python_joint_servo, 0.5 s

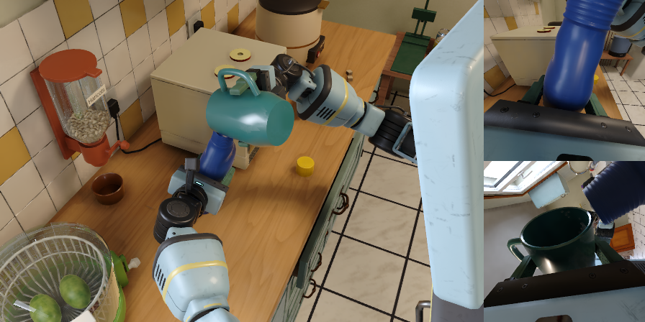R joints 56 50 -17 96 -33 65 42, 483 -238 1261, 9 98 18, -21 19 -96, 94. L joints 87 -14 -74 38 135 -41 89, 558 -272 1072, 2 -97 -23, -97 4 -24, 64. Torso joints 487. Camera 264 362 1784, 24 -66 -71, -94 -34 -1
right.servo_j([0.980, 0.877, -0.303, 1.674, -0.572, 1.129, 0.732])
right.gripper.move(0.094)
left.servo_j([1.527, -0.238, -1.291, 0.660, 2.359, -0.716, 1.554])
left.gripper.move(0.064)
torso.move(0.487)

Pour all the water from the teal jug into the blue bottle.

right.servo_j([0.983, 0.881, -0.313, 1.669, -0.551, 1.107, 0.786])
right.gripper.move(0.091)
left.servo_j([1.525, -0.236, -1.291, 0.664, 2.359, -0.714, 1.554])
left.gripper.move(0.062)
